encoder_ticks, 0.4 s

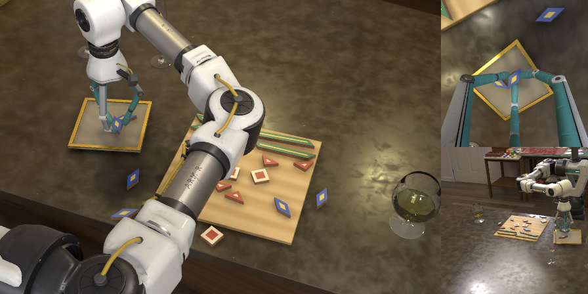R joints 101 7 -80 72 -93 99 112, 584 111 868, 0 0 -100, -67 74 0, 24, tips 0 -18 199, 16 10 199, -16 10 199. Torso joints 213. Base. Camera -238 -502 1820, 64 28 -72, 40 -92 0
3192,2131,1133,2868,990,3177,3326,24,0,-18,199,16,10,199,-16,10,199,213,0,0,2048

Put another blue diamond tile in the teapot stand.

3190,2129,1131,2868,986,3172,3334,9,0,-14,198,12,6,198,-12,7,198,213,0,0,2048
